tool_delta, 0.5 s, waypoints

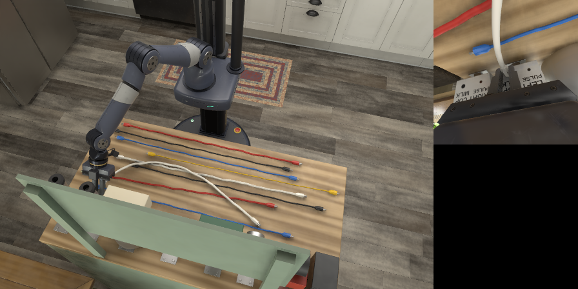R -473 1233 581, -14 84 -53, 97 0 -26, 16. Base. Camera 1288, -1 84 54, 100 1 0

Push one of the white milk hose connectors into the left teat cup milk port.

R485501509500499500485 B500500500
